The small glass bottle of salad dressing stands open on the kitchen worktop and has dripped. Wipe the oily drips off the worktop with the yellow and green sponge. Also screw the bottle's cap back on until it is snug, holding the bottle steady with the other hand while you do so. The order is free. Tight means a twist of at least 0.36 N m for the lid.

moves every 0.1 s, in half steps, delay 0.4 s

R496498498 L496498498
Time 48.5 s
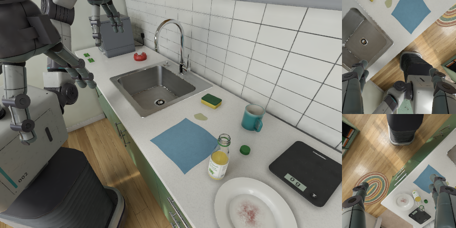C540 R453539308500600500518500598126t500425646i512574647m488574647e390525253 L449535399500600500482500402126t500575645i512426647m488426647e383522450

hold
L496498500500496500500
L496502502498488498500
L496506502496480498500
L494512502494472498500
L494516504492464500500e496510518
L492518504490458500500e494516524
L492522502488452500500e492516526
L490526502486446502500e486518526
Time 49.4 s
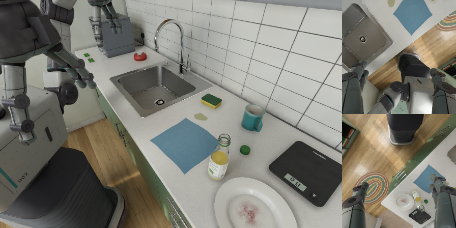C540 R453539308500600500518500598126t500425646i512574647m488574647e390525253 L448536400501600498491498400126t500575645i512426647m488426647e381522451

L490528500484442504500e484518528
L488532498482436506500e484522530
L486532494482436508500e484524530
L484532492482436510500e486526530
L484532488480434512500e488528530
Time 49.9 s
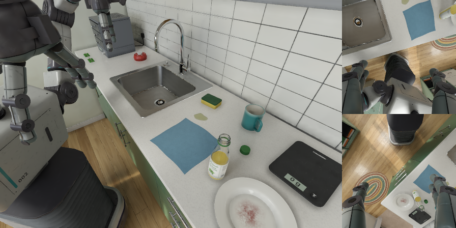C540 R453539308500600500518500598126t500425646i512574647m488574647e390524253 L447542400503599488532488406126t500575645i512426647m488426647e378526457

L484532486480436516500e488528528
L482532482478438518500e490528528
L480530480480440520500e490528526
L480528480480444520500e492526524
L480526480482448522500e496526522
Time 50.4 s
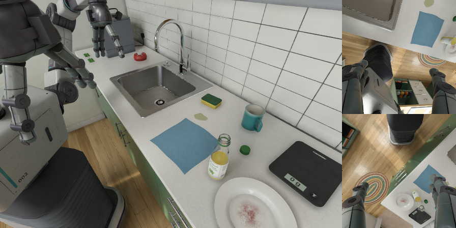C540 R453539308500600500518500598126t500425646i512574647m488574647e390525253 L444551398505596474579480442126t500575645i512426647m488426647e372533465

L482522480484454520500e498522520
L482518482486462518500e498520516
L482514482488468518500e500516512
L484512484490474516500e502514510
L490508488492480512500e502510508
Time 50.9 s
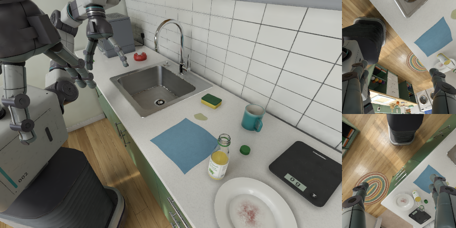C540 R453539308500600500518500598126t500425646i512574647m488574647e390525253 L440559393505592460599491491126t500575645i512426647m488426647e369540472

L492504492496486508500e502506504
L494500496e502502502
Le504498500
L496498498
hold
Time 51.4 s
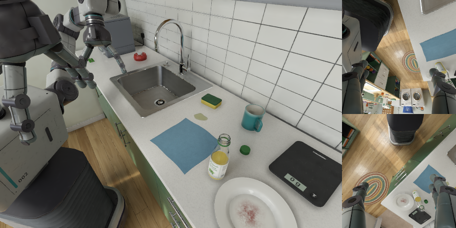C540 R453539308500600500518500598126t500425646i512574647m488574647e390525253 L437563390504588453599504515126t500575645i512426647m488426647e368545476

hold
hold
hold
L496494496
hold
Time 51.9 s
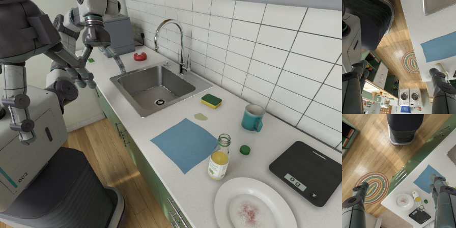C540 R453539308500600500518500598126t500425646i512574647m488574647e390525253 L437563390504588453598505517126t500575645i512426647m488426647e368545476

hold
hold
hold
L498496504498498498500
L504494514498496498500
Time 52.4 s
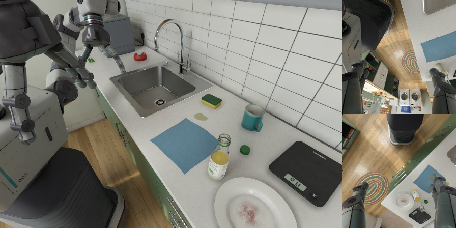C540 R453539308500600500518500598126t500425646i512574647m488574647e390525253 L436563389504588453598505517126t500575645i512426647m488426647e368545476

L510494526496492496500
L516494536496490496500
L522494548494486496500e504538524
L528496560494484494500e508548528
L534502568492482494500e510558532
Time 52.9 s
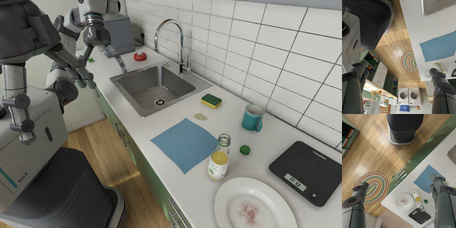C540 R453539308500600500518500598126t500425646i512574647m488574647e390525253 L437563391505587452598504519126t500575645i512426647m488426647e368546477

L538508572492480496500e514560530
L544514572492478498500e522566530
L550522572494478498500e530570526
L554530566494480500500e538572522
L560536558496480502500e550572518
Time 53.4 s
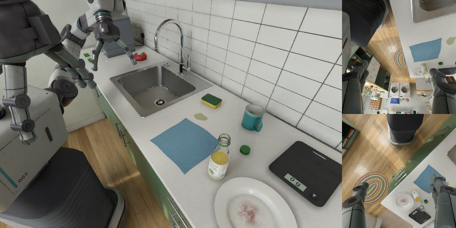C540 R453539308500600500518500598126t500425646i512574647m488574647e390525253 L445563406516583447595502532126t500575645i512426647m488426647e368558484

L564542546498482504500e560572514
L570546534500482504500e572566506
L572548518502484506500e580562500
L574546504506484506500e588548492
L574540492510486506500e590536484
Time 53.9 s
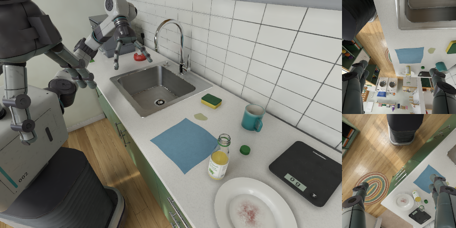C540 R453539308500600500518500598126t500425646i512574647m488574647e390525253 L460570423526580446587505548126t500575645i512426647m488426647e375576490

L574534482514488504500e590526478
Re504498502 L568526474516488502500e586512472
L564520468518488502500e582500470
L560514466520488500500e578492466
L556506468522490498500e570484464
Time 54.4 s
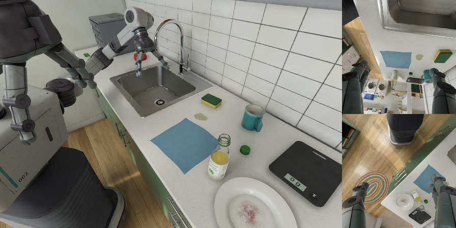C540 R453539308500600500518500598126t500425646i512574647m488574647e390525253 L480583427528583452580507560126t500575645i512426647m488426647e395590490

L548500470522490498500e562478464
L538494474520490496500e546476470
L530492478518490494500e540478472
L526490482514492494500e534478474
R498498498 L520490484512492496500e530482476
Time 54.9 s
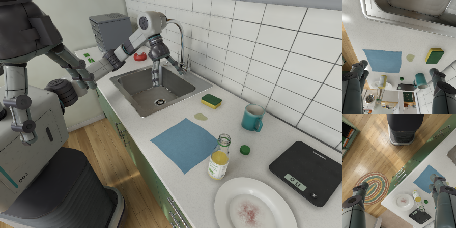C540 R453539308500600500518500598126t500425646i512574647m488574647e390525253 L497588420530590470574498567126t500575645i512426647m488426647e414590482

L514490488508494498500e518484484
L504494494506498498500e514492488
L500494498e508500494
Le506502496
hold
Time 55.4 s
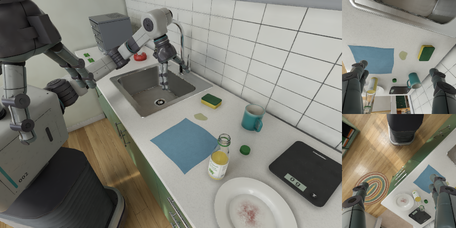C540 R453539308500600500518500598126t500425646i512574647m488574647e390525253 L505587415535592485568486572126t500575645i512426647m488426647e423584476

hold
R496500498 L496500498
R502512496e512516502 L500512498e516526494
R506532496500500502500e518534500 L502532496500500502500e530560488
R508552496e520550496 L504554496e538586488
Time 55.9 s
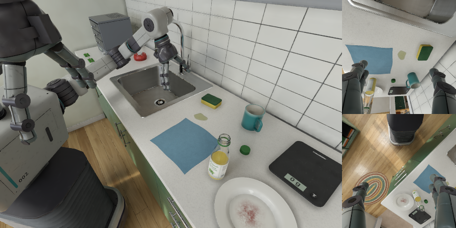C540 R453538308500600500518500598126t500425646i512574647m488574647e390525253 L505586415536593487568484572126t500575645i512426647m488426647e425583474

R516568496502500504500e526560490 L504558496e536590490
R526578492502500506500e538568488 L498546498e532582492
R530578490502500506500e546570492 L492530500e532574490
R522558492502500506500e542566500 L488512500500500498500e538566484
R508524496 L488496500e528540486
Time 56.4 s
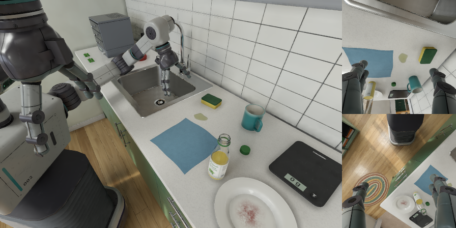C540 R455547308498600500518500598126t500425646i512574647m488574647e392530252 L506595415534593486568485572126t500575645i512426647m488426647e428593473

L492488500e516516490
hold
hold
hold
L520506502502500502500t500497500i500503500m500503500e508496494
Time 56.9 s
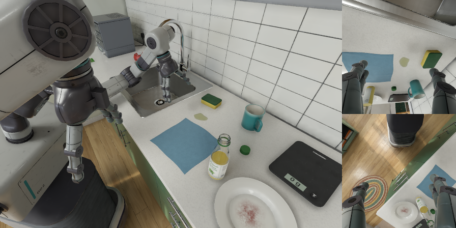C540 R462562307493600501518500598126t500425646i512574647m488574647e400546250 L506601415535593486568485572126t500575645i512426647m488426647e436611471

L536510510504500506500t500491500i500509500m500509500e512486490
L558512522506500510500t500488500i500512500m500512500e516474484
L576516530508500512500t500489500i500511500m500511500e524464474
L590520538510498514500t500492500i500511500m500511500e534466462
L600524540510498514500t500494500i500511500m500511500e548464446
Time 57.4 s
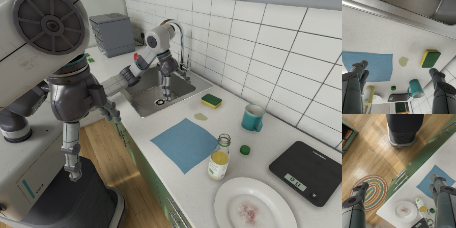C540 R461562307494600501518500598126t500425646i512574647m488574647e400545250 L508601416534593487568485572126t500573646i512428647m488428647e436610471

L604526540512500514500t500495500i500509500m500509500e556464432
L608524540512500514500t500494500i500504500m500504500
L592522536510500514500t500493500i500503500m500503500
L578518530510500512500t500498500i500505500m500505500
L558512524508500508500t500501500i500502500m500502500
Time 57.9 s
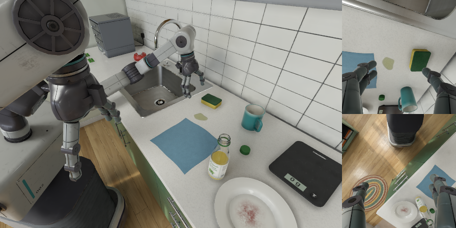C540 R461562307494600501518500598126t500425646i512574647m488574647e400545250 L529607425522597494569489571095t500558646i512446647m488446647e443602464

L538508514506500504500t500501500
L518504508t500489500i500507500m500507500
Lt500498500i500499500m500499500
Lt500499500
L496498498
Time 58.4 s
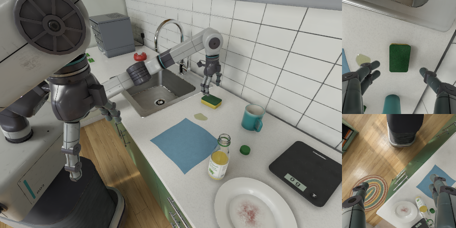C540 R461562307494600501518500598126t500425646i512574647m488574647e400545250 L550612434510599500571492570085t500554646i512452647m488452647e456591441

hold
hold
hold
hold
L492498498
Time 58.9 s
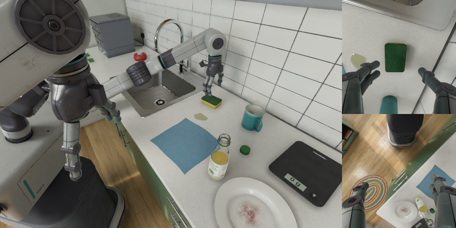C540 R461562307494600501518500598126t500425646i512574647m488574647e400545250 L552613435510599502571492570082t500551646i512451647m488451647e458589435

L490498498
hold
hold
hold
L492512496t500499500
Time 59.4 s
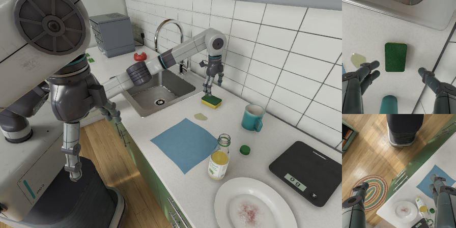C540 R461562307494600501518500598126t500425646i512574647m488574647e400545250 L552613435510599502571492570082t500551646i512451647m488451647e458589435

L490528496t500493500i500504500m500504500
L490544498502500500500t500498500i500502500m500502500
L490548498t500495500i500504500m500504500
L490548496t500489499i500509500m500509500
L492542498t500502500i500499500m500499500
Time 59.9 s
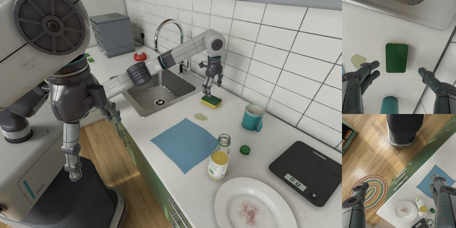C540 R461562307494600501518500598126t500425646i512574647m488574647e400545250 L551615434510599502571491570082t500550646i512451647m488451647e457590437

L494532498i500497500m500497500
L494526498t500507500
L496512498
hold
hold
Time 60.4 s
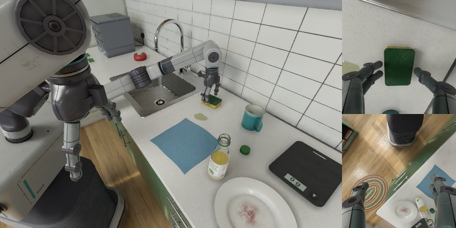C540 R461562307494600501518500598126t500425646i512574647m488574647e400545250 L550627434510599503571491570070t500543646i512456647m488456647e456599446

L496496498
Lt500497500i500502500m500502500
Lt500492500i500508500m500508500
Lt500488500i500511500m500511500
Li500512500m500512500
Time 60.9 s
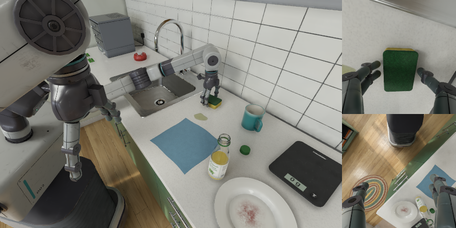C540 R461562307494600501518500598126t500425646i512574647m488574647e400545250 L550630434510599502571491570078t500548646i512453647m488453647e455602447

Lt500498500i500501500m500501500
Lt500490498i500508499m500508499
Lt500479495i500515497m500515497
Lt500473492i500522495m500521495
L496494498t500475492i500521495m500521495
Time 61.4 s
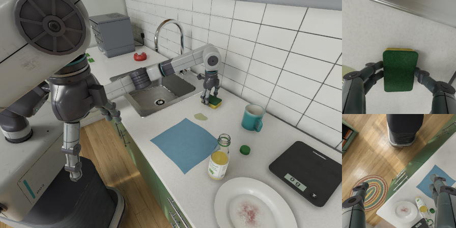C540 R461562307494600501518500598126t500425646i512574647m488574647e400545250 L550630434510599502571491570059t500539646i512462647m488463647e455602447

L492480496t500482495i500516497m500516497
L486466490t500491499i500509499m500509499
L466466476t500496500i500506500m500505500
L446478464t500498500i500504500m500503500
L424490452t500498500i500503500m500503500
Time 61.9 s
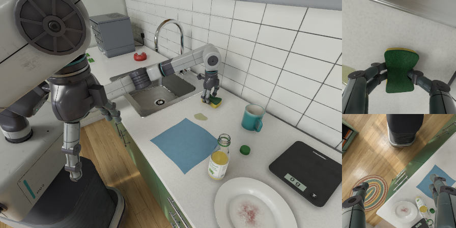C540 R461562307494600501518500598126t500425646i512574647m488574647e400545250 L550630434510599502571491570029t500522642i512475645m488475645e455602447

L410496442t500498500i500503500m500502500
L410498440t500497500i500502500m500502500
L420500446t500497500m500502500e476504530
L440510460t500497499i500502499e480500522
L460520474m500502499
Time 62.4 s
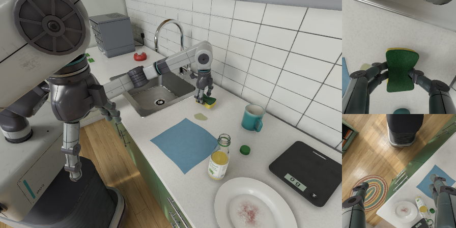C540 R461562307494600501518500598126t500425646i512574647m488574647e400545250 L538625426511599503571490570035t500526645i512474646m488474646e451603454

L480528486t500496499
L492530494t500496499
L498518498m500503500
L498504498i500504500
hold
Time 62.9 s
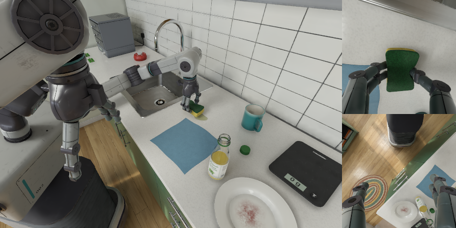C540 R461562307494600501518500598126t500425646i512574647m488574647e400545250 L523628416511599503571490570041t500530646i512471647m488472647e444605463

hold
Rt500503500i500498500m500498500 L510500488
R498498498500498498500t500508500i500492500m500492500 L524500472i500504499
R504504500502484494500t500512500i500488500m500488500 L542500454
R512512500506466488500t500511500i500489500m500489500 L554500442
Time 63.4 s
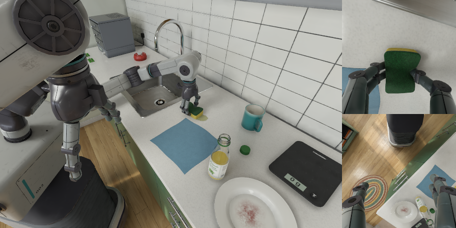C540 R461562307494600501518500598126t500425646i512574647m488574647e400545250 L522631415510599502571491570043t500531646i512470647m488470647e444607464

R522524502508444478500t500508499i500490499m500490499e520530468 L558498436
R530530504508426470500t500506500i500489500m500489500e524540456 L558498438
R536536508504412464500t500505500i500491500m500491500 L548500450
R536536510500406460500t500506500i500495500m500495500 L534498468
R536538512494404456500t500505500i500501500m500501500e524554450 L520498492
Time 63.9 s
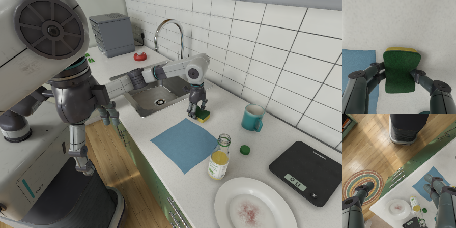C540 R463564307499600503503497600105t500438646i512561647m488561647e400546249 L531631406510600502571492570043t500531646i512470647m488471647e451606455

R538540510488404452500t500502501i500495500m500495500e524558448 L508498512
R542540508482408450500t500498500i500499500m500499500e516552454 L484500532
R540538510478410448500t500503500e506544458 L460498548
R538540510470412446500t500510500i500494500m500494500 L442500562
R540540512466414444500t500502500i500501500m500501500 L436498568
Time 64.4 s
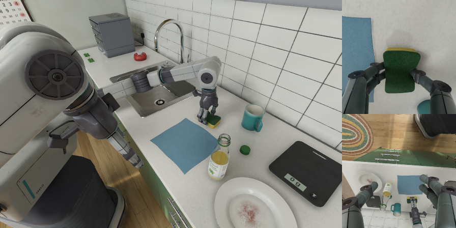C540 R474574310527595514429510570089t500446646i512552647m488552647e404556236 L541631398510599502571491570043t500531646i512470647m488470647e458604442

R540540510460420444500t500504500i500497500m500497500 L442498560
R542544510456422440500t500497499i500503500m500503500 L450498552
R540542508452428440500e500538472 L472488536
R540544508446432438500 L490476526
R540542510440436434500 L514466522
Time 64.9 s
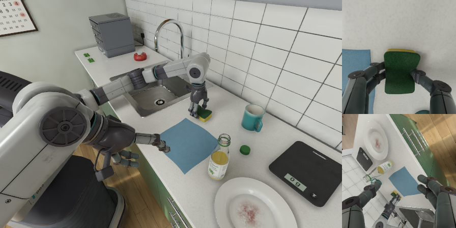C540 R486584313554581524418557496080t500451646i512548647m488548647e406568225 L530631411511599502571491570043t500531646i512470647m488470647e451606455

R540542508440442434500 L536466526
R542542508436448434500 L562478540
R542542508432454432500e506514498 L578490550
R538542512430460432500 L578498552
R538542512430466434500 L570498548
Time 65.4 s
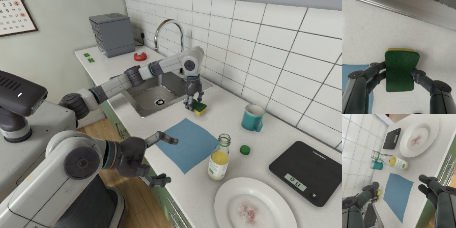C540 R497595316576557531479567429084t500449645i512550647m488550647e406577218 L528627420510599502571491570044t500531646i512470647m488470647e445606462

R540546512450478454500 L550506534
R544550514474490474500 L532516522
R540546512490498490500 L518524512
R528532510498500496500 L506526504
R512512504 L498514500
